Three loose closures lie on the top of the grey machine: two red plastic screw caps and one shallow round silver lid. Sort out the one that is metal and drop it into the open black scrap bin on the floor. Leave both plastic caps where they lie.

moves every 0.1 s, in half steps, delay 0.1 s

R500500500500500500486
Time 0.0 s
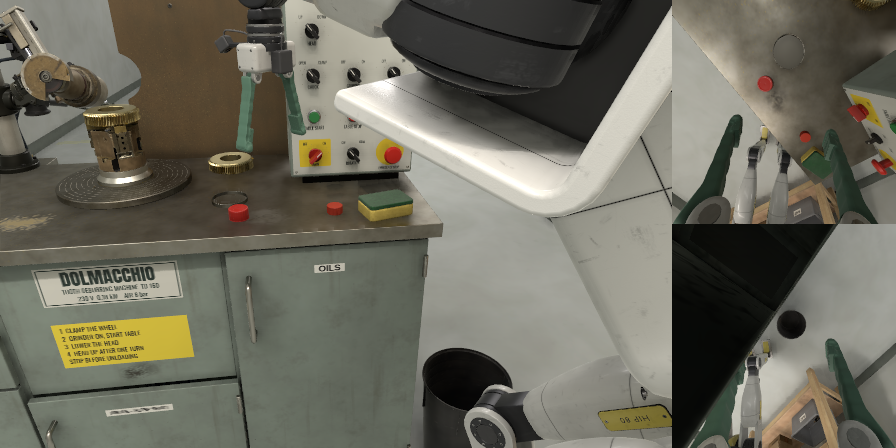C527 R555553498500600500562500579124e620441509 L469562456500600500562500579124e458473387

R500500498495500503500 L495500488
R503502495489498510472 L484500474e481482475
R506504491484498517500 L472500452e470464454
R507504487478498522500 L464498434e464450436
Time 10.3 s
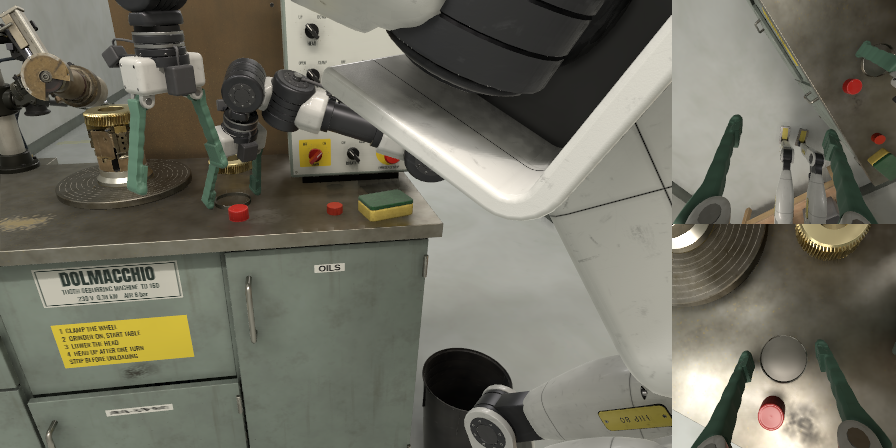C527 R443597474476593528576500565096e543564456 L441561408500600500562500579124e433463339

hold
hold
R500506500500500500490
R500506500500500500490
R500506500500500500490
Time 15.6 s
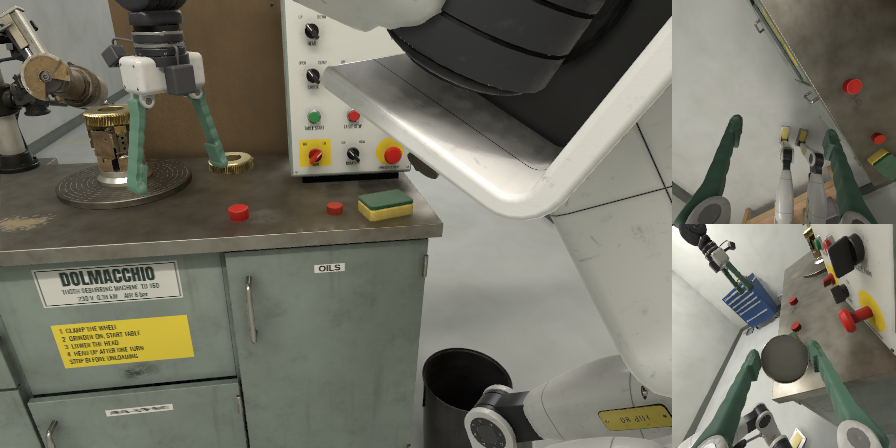C527 R549580469414533461478544587074e687534478 L441562408500600500562500579124e433463339

R584570520495488485500
R578578518496488481500
R572584519498490481500
R565588520500492482500
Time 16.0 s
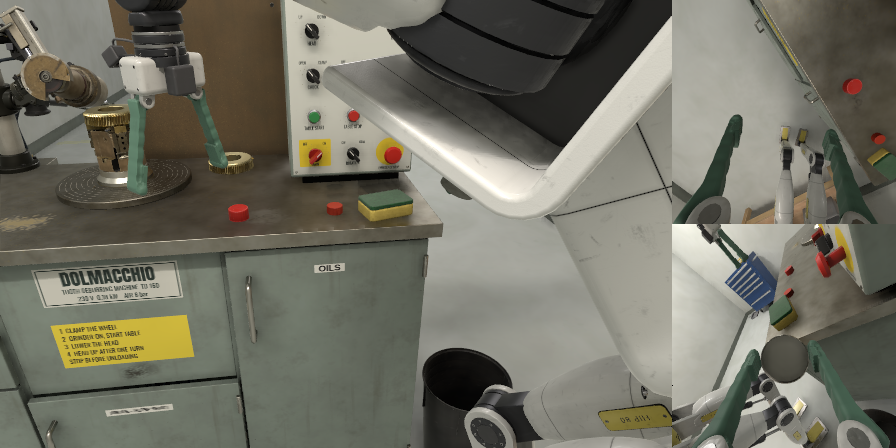C527 R565593472421541454476549584074e689527480 L441562408500600500562500579124e433463339

R559592518501494480500
R554596517501494478500
R545600517503496478500
R539602516503496478500
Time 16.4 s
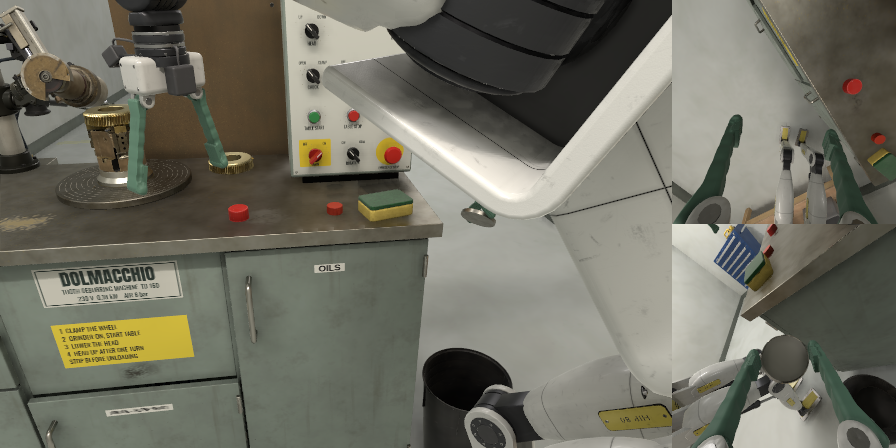C527 R577614476430551450479553582074e684527487 L441561408500600500562500579124e433463339

R533602516505498479500
R529604515507500479500
R525606514507500479500
R522606513509500480500
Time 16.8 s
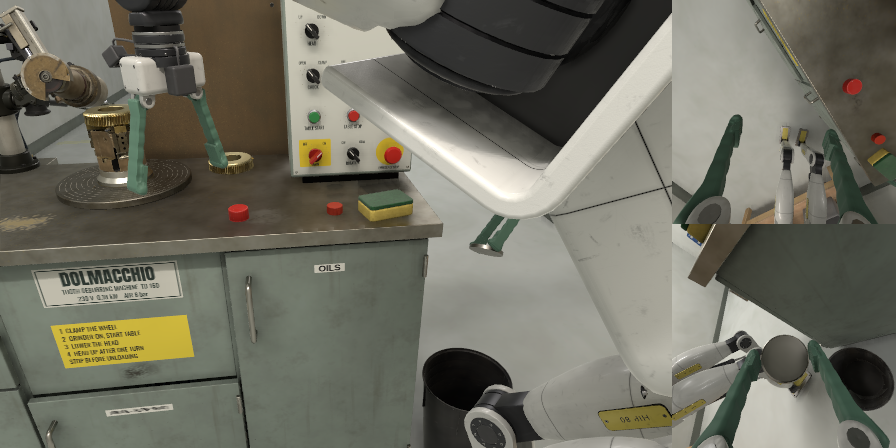C527 R584636479439562451486553584074e677535490 L441562408500600500562500579124e433463339

R516608512511502480500
R512608511511504480500
R508608510513506480500
R506608510515506481500
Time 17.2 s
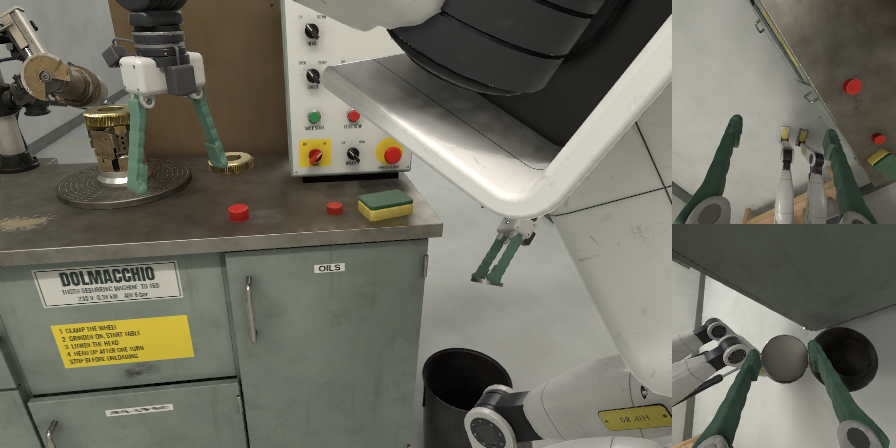C527 R587660482447573456495549587074e670550487 L441562408500600500562500579124e433463339

R502608509517506481500
R500606510517508481500
R498608508519510482500
R497608505520510484500
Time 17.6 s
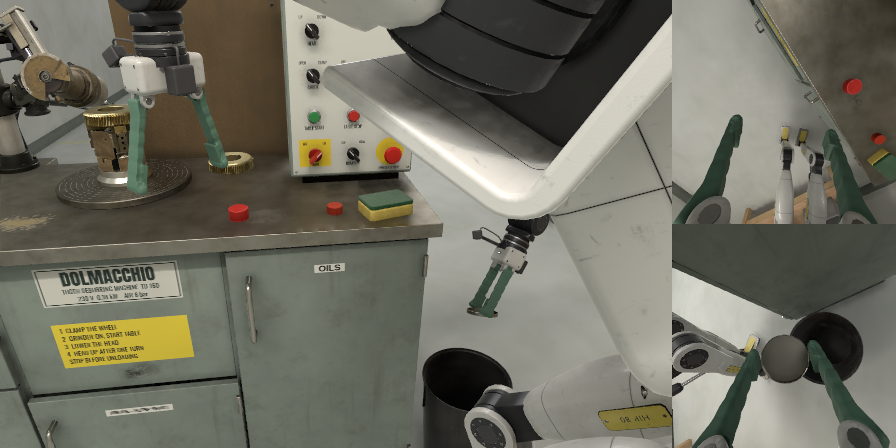C527 R588684484455583467505539592074e661564481 L441562408500600500562500579124e433463339

R493608504524510485500
R493606504526512484500
R491604502528514484500
R492602500532516485500
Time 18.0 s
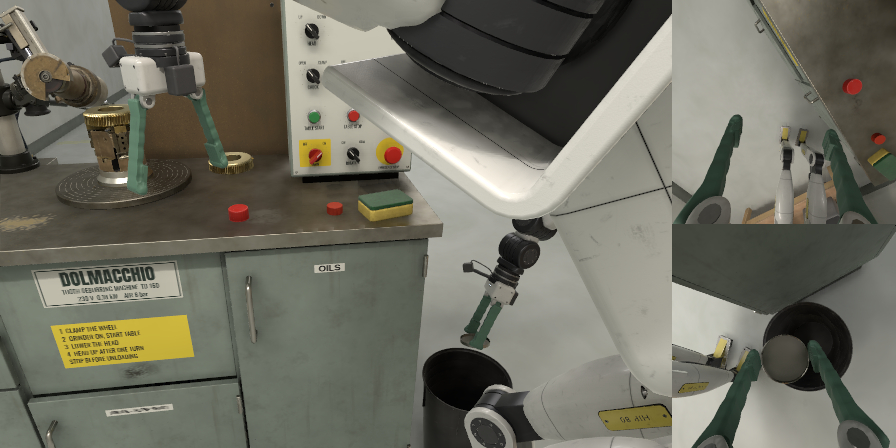C527 R586708484463592484516523596074e650577471 L441562408500600500562500579124e433463339

R492590500532516487500
R494572499527512490500
R494552499522510493500
R496536499517508496500
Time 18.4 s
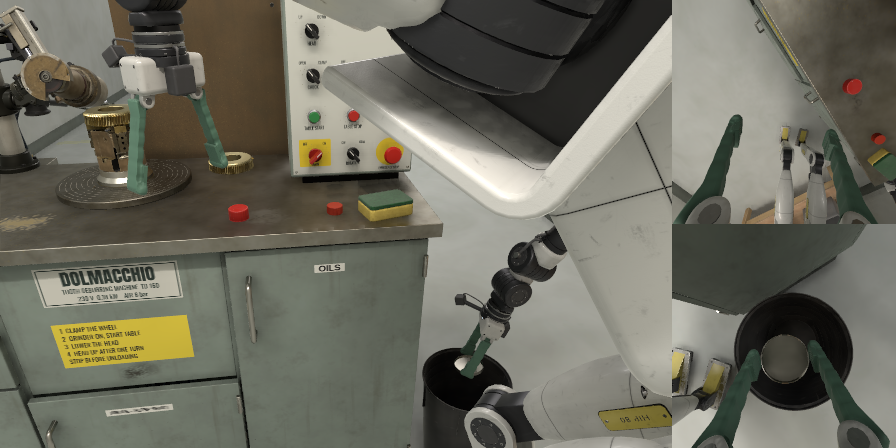C527 R584726484471595506526502597074e639586460 L441562408500600500562500579124e433463339

R498520500511504498500
R500506500504502499500
hold
hold
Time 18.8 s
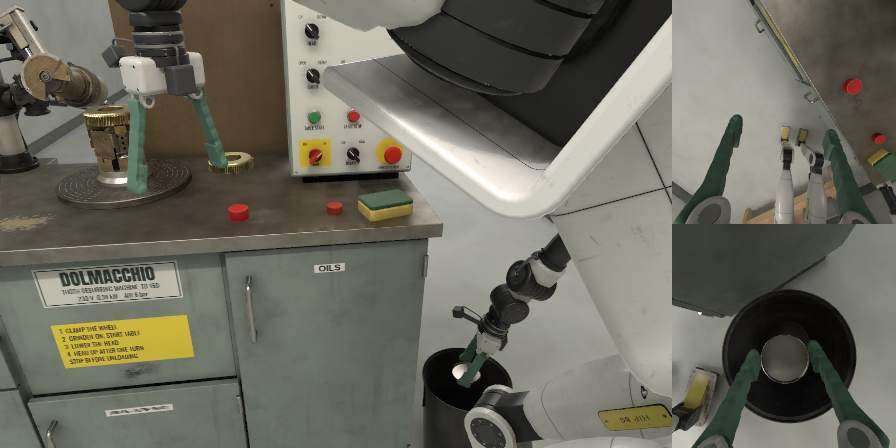C527 R584730484473595513529495596074e637588457 L441562408500600500562500579124e433463339

R500500500500500500531
hold
hold
hold
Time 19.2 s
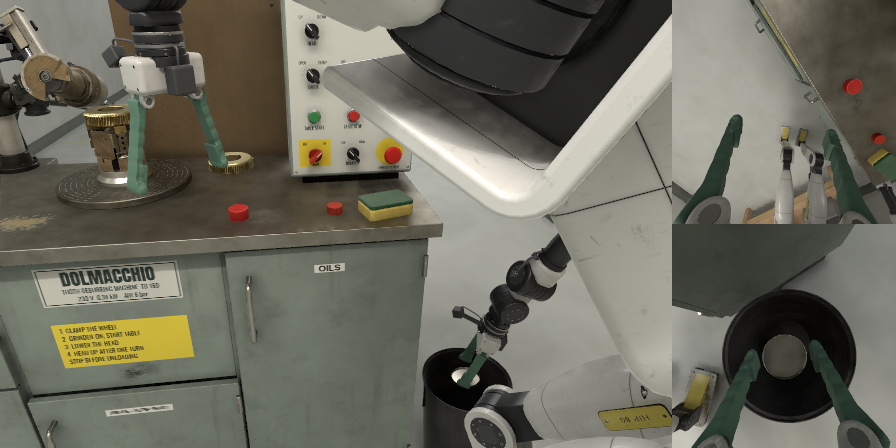C527 R584730484473595513529495596091e637588457 L441562408500600500562500579124e433463339

hold
hold
R500498500
R502476500
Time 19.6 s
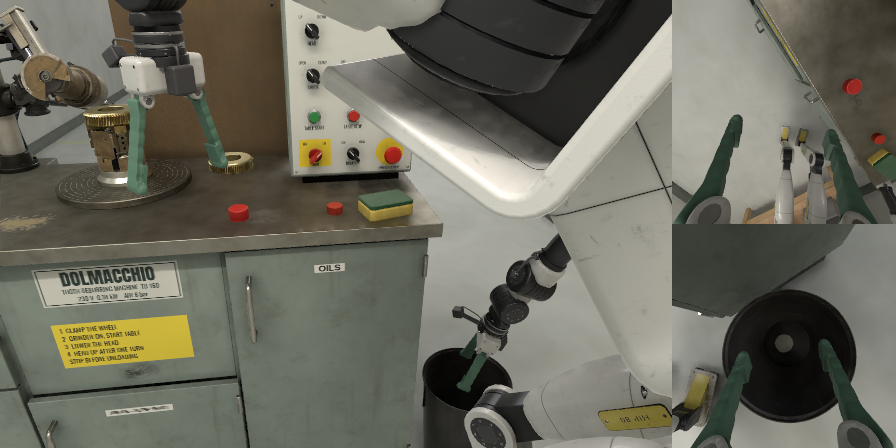C527 R584730484473595513529495596105e637588457 L441562408500600500562500579124e433463339

R504446499
R505426497
R507416496e582456519
R510412494e577452522
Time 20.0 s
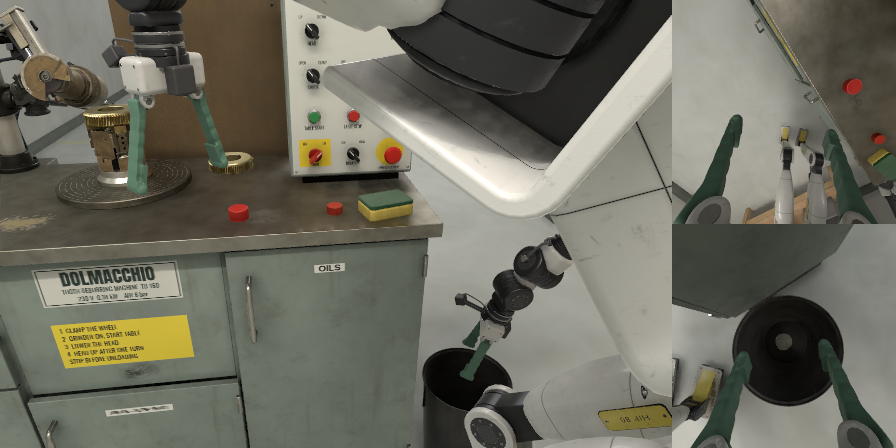C527 R586712483473595513529495596105e653581459 L441562408500600500562500579124e433463339

R507440496
hold
hold
hold
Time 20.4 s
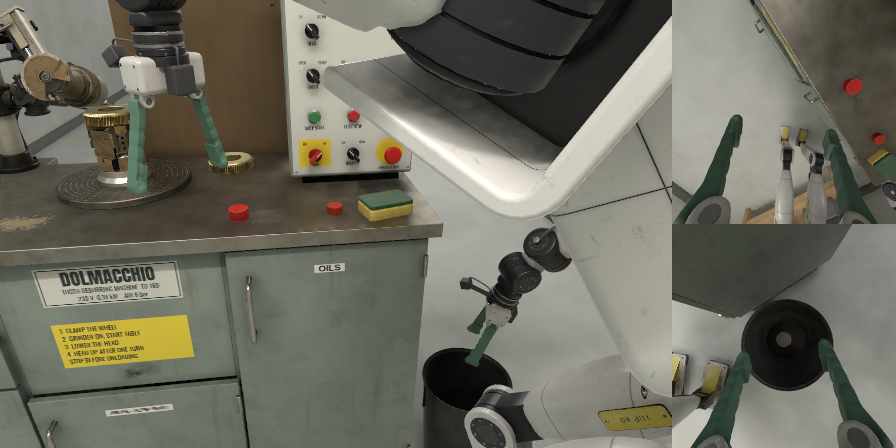C527 R586707483473595513529495596105e659576461 L441562408500600500562500579124e433463339

hold
hold
hold
hold
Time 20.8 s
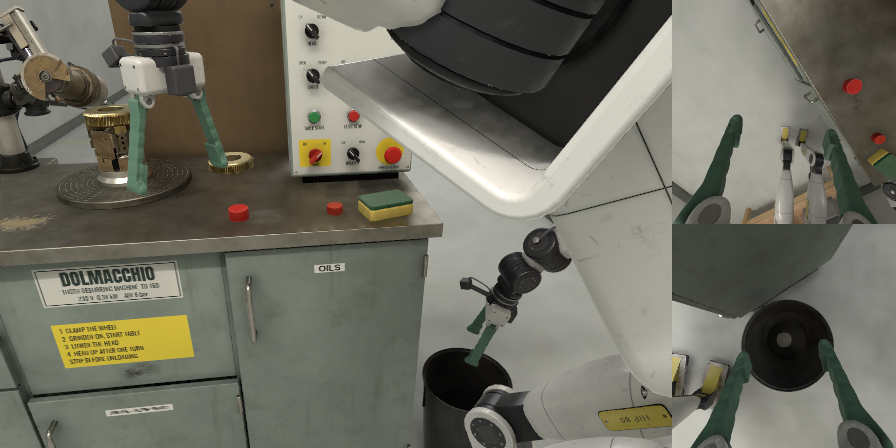C527 R586707483473595513529495596105e659576461 L441562408500600500562500579124e433463339

hold
hold
hold
hold
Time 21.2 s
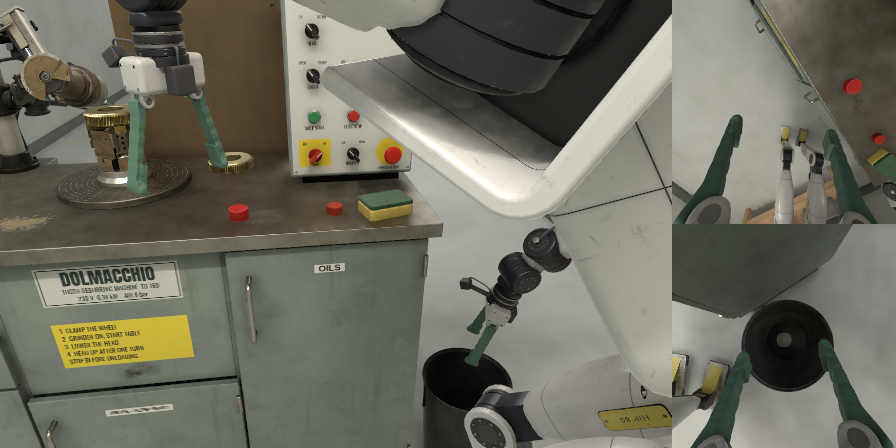C527 R586707483473595513529495596105e659576461 L441562408500600500562500579124e433463339

done
